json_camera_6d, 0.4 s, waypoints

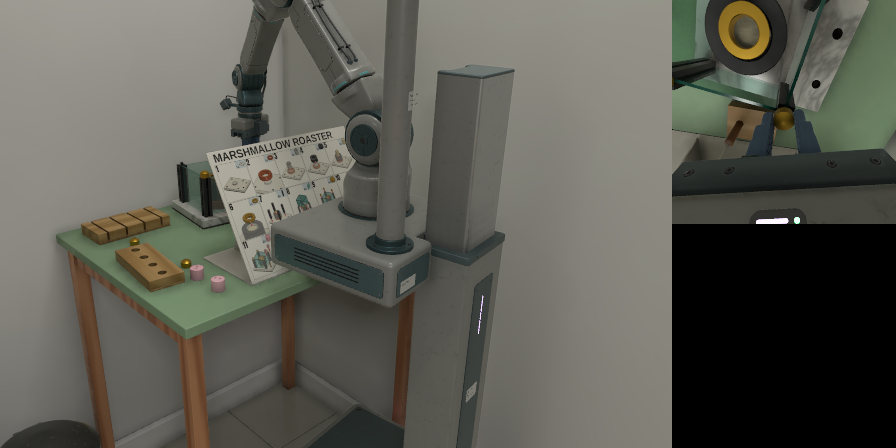R -233 -177 1673, -2 93 37, 49 -31 81, 23. Base. Camera 617, 2 -93 -37
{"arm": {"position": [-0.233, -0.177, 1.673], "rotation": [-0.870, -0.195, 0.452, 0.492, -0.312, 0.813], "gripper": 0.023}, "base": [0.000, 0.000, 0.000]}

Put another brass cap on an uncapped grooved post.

{"arm": {"position": [-0.233, -0.171, 1.675], "rotation": [-0.872, -0.197, 0.448, 0.489, -0.314, 0.814], "gripper": 0.000}, "base": [0.000, 0.000, 0.000]}
